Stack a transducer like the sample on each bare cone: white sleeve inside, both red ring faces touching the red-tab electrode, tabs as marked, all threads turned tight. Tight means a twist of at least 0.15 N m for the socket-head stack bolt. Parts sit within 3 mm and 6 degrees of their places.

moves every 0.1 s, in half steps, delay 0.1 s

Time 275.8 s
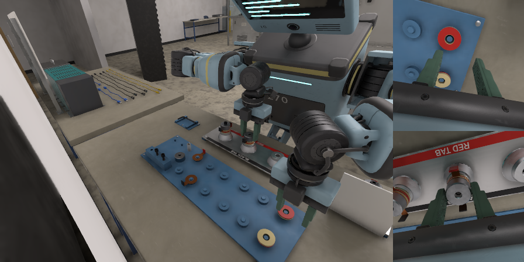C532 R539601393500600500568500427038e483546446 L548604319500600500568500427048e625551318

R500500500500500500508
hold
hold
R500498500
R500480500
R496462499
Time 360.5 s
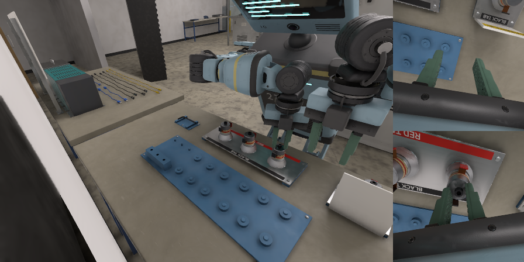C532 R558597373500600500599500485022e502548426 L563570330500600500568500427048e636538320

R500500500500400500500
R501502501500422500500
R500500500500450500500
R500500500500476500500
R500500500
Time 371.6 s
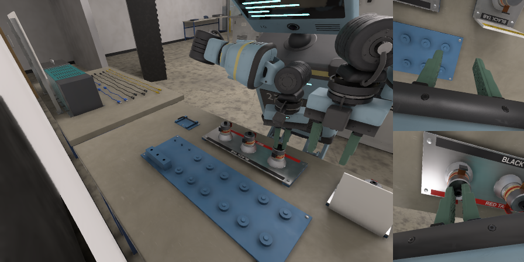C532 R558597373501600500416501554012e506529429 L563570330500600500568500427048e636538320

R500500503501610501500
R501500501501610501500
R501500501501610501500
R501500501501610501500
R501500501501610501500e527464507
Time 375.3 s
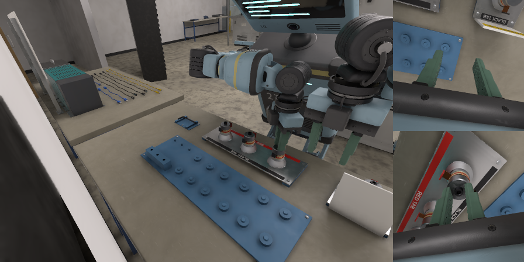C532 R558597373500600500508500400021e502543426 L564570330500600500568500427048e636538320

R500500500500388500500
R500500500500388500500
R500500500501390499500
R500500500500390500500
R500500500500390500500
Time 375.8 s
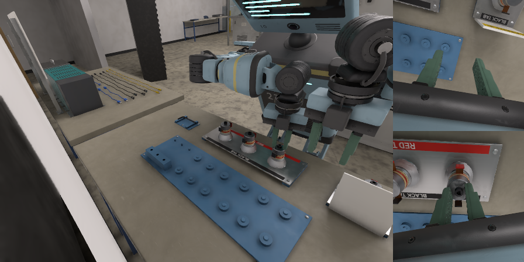C532 R558597373500600500590500457021e502547426 L563570330500600500568500427048e636538320

R500500500500390500500
R500502500500392500500
R500500500500416500500
R500500500500460500500
hold
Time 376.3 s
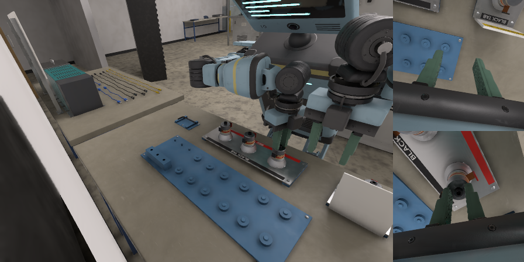C532 R558597373500600500590500543021e501551425 L563570330500600500568500427048e636538320

hold
R500500500500500500479
hold
hold
hold
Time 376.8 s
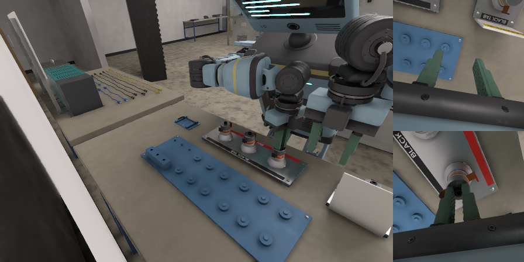C532 R558597373500600500590500544012e501551425 L563570330500600500568500427048e636538320

R500500500500526500500e503488500
R500500500501570501500 Le500502500
R500500500500600500500
R500500500500608500500e501484501
R500500500500610500500
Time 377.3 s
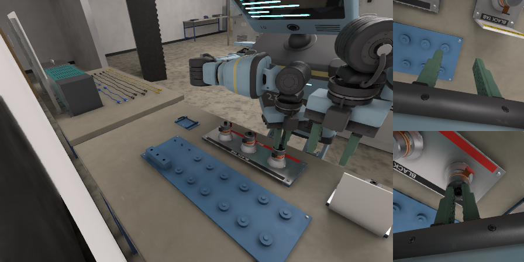C532 R558597373500600500598500481012e502548426 L563570330500600500568500427048e636538320

R500500500500610500500
R500500500500610500500
R500500500500610500500
R500500500501612501500
R500500500501612501500e501480504
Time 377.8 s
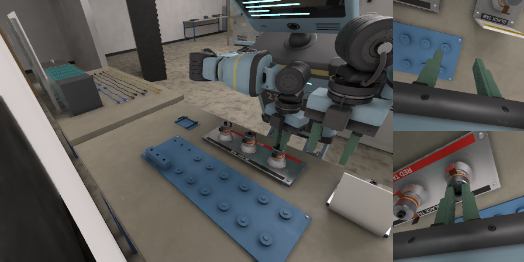C532 R558597373500600500533500406012e502545426 L564570330500600500568500427048e636538320

R500500500499610501500
R499500501499610501500
R499500501500610500500
R499498501501610501500e504478504
R500498500501608501500
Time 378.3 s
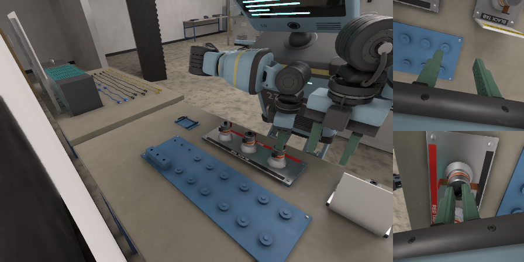C532 R558597373500600500436500423012e503539427 L563570330500600500568500427048e636538320

R500498500500606500500
R500500500499580501500
R500500500500538500500
R500500500500510500500
R500500500500502500500
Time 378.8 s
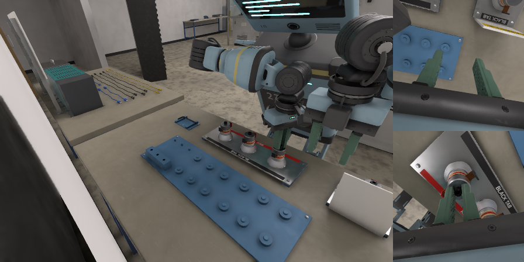C532 R558597373500600500405500469012e504537427 L563570330500600500568500427048e636538320

hold
R500500500500500500514
hold
hold
hold
R499488501e503488503
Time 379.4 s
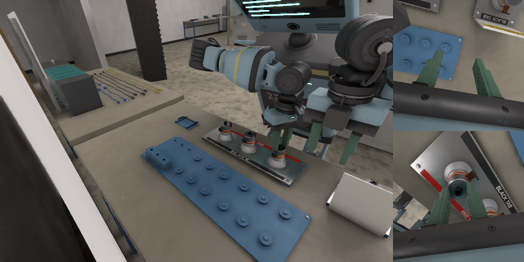C532 R558597373500600500405500469026e504537427 L563570330500600500568500427048e636538320

R496470501499500501500e502474510
R480456512496496504500e489474520
R457456530494492506500e468470542
R433468546493490507487e450474560
R419484555493490510500e440486570
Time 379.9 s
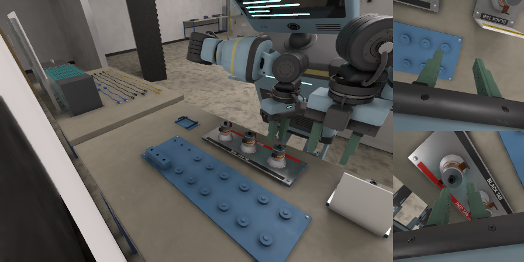C532 R551588377497600497406496466026e497530436 L564570330500600500568500427048e636538320

R415496557492490511500
R415504560493490510500
R415510560493488510500
R415514560495488511500
R416516558495490511500e455512590
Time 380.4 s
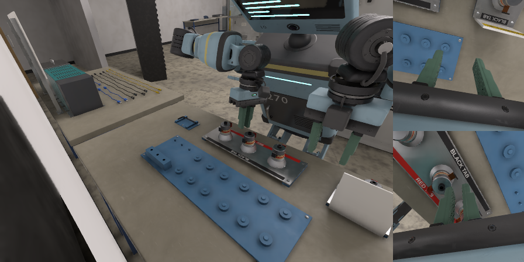C532 R528588393488599488411484457013e481531459 L563570330500600500568500427048e636538320

R416516558495490511500e461512595
R416518558495490511500e466518598
R416520558495490511500e472524601
R416520558493490513500
R416520558493490513500
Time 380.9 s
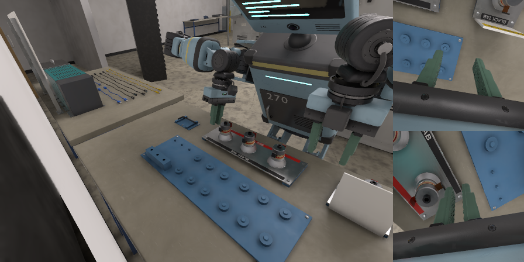C532 R507593408480596481417473451013e474535480 L563570330500600500568500427048e636538320

R418522557495490511500
R418524557495490511500
R418524557495490511500e512538603
R418526557495490514500e519536604
R419524555495490514500e526536597
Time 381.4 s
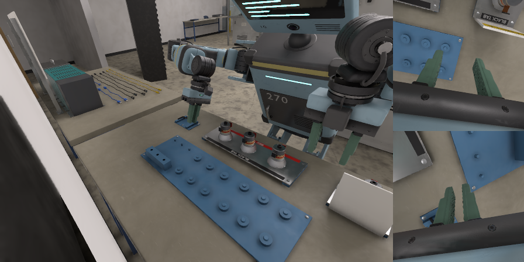C532 R485599423472592473426461445013e473546510 L563570330500600500568500427048e636538320

R420526554496492513500
R429522548495494511500
R446520539497494509500
R466512523497496506500
R486506509
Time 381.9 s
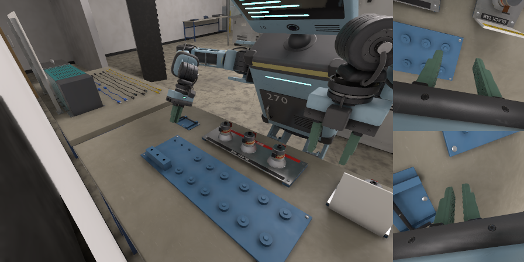C532 R465605437464587467435451442013e480556532 L563570331500600500568500427048e636538320

hold
hold
hold
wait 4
B496500500
B484500500
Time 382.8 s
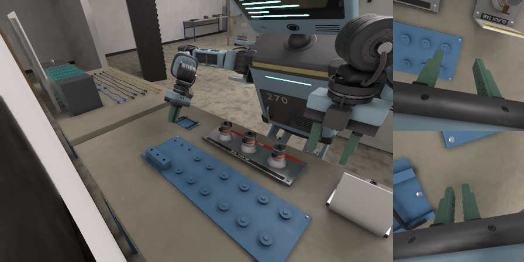C532 R463606438463587466436450442013e482557534 L564570331500600500568500427048e637538320

B468500500
R506496506 B455500500
B450500500
B453500500
B463500500
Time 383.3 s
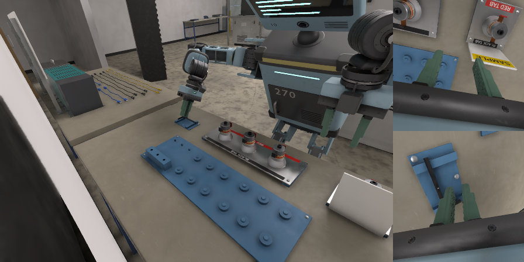C532 R480606454463586466436450442013e497557549 L580570347500600500568500427048e653538335

B479500500
hold
hold
hold
hold
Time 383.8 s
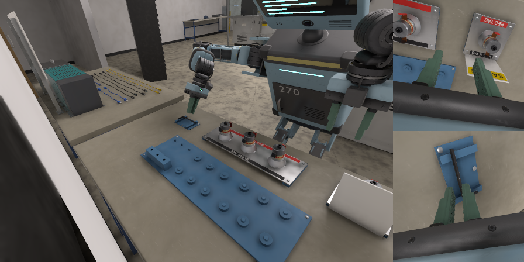C532 R483607457463587466436450442013e501557553 L583571349500600500568500427048e656538339

hold
hold
hold
hold
hold
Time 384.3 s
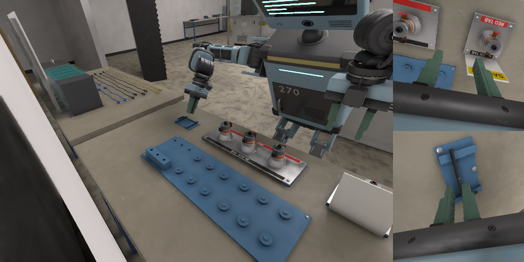C532 R483606457463587466436450442013e501557553 L583570350500600500568500427048e656538339

R491518494
R483534486500498500500
R483532486
R489522492
R496514496
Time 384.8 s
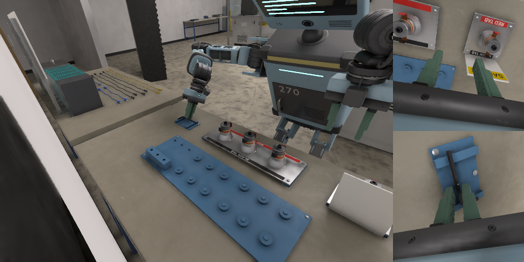C532 R480612455464587466436450441013e500558550 L583570350500600500568500427048e656538339

R497506497
hold
R499502499500500500487
hold
hold
hold
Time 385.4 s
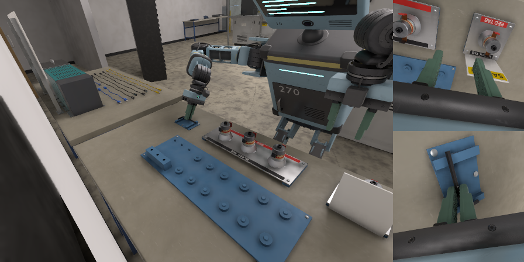C532 R480613454463587466436450441006e499558550 L584570350500600500568500427048e656538339

hold
hold
R504480496499502496500
R510458490497506489500
R521446476493510479500
R532448461488512472500
